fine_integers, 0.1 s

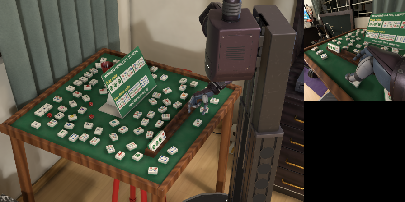R 110 -192 78, 27 65 -71, 94 -33 6, 32, tips 12 9 105, 12 70 106, 6 36 63, -8 34 55, -18 33 50. Base. Camera 476 1558 1367, -8 -82 -57, -100 10 0
10978,-19229,7845,-20878,-15255,-9158,3195,1244,860,10454,1233,7002,10551,552,3628,6259,-807,3364,5504,-1793,3263,4969,0,0,0

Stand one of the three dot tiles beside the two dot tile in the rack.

9710,-19946,7341,-23391,-13328,-8437,3213,1250,813,10463,1236,6998,10554,553,3629,6269,-808,3365,5507,-1778,3264,4980,-10,-3,2
